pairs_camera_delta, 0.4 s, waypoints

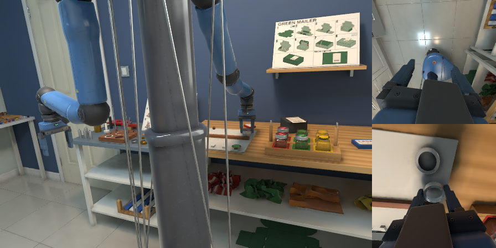R 351 38 1477, 7 96 26, 99 -3 -16, 51. L -536 104 1078, 7 96 26, 61 -25 75, 94. Base. Camera 1284, -7 -96 -26

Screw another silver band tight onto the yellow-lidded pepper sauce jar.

R: position x=+66 y=-49 z=-114 rotation rx=-2.2 ry=-26.4 rz=-7.4 grip=-7 | L: position x=+0 y=+0 z=-1 | base forward=+0 left=+0 turn_left=+0.0
